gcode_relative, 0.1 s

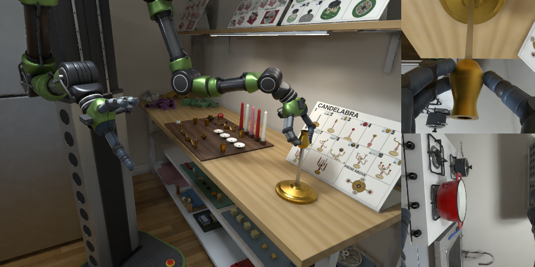R 437 -285 342, 97 -18 -14, 14 -2 99, 126, tips 0 -75 146, 12 74 147, -12 74 147. L 689 240 206, 42 -33 -85, 62 78 0, 30, tips 0 25 145, 12 -22 146, -12 -24 146. Base. Camera 839 -618 535, -51 78 -36, 83 55 0

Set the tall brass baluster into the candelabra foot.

T2 G91 G1 X0.4 Y0.8 Z-13.4 A0.0 B0.0 C0.0 S15.0
